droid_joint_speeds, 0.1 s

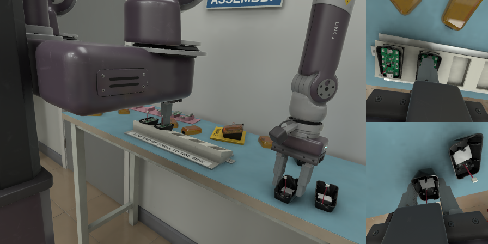R joints 37 38 42 99 5 1 -35, 297 -369 29, 0 1 -100, -12 -99 -1, 42. L joints -21 33 43 94 -1 9 22, 366 70 57, 0 0 -100, 0 -100 0, 0. Torso joints 780. Base. Camera -234 -454 302, 76 57 -30, 62 -78 8

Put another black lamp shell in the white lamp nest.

[0.00, 0.00, 0.00, 0.00, 0.00, 0.00, 0.00, 0.64, 0.00, 0.00, 0.00, 0.00, 0.00, 0.00, 0.00, 1.00, 0.000, 0.000, 0.000, 0.00]
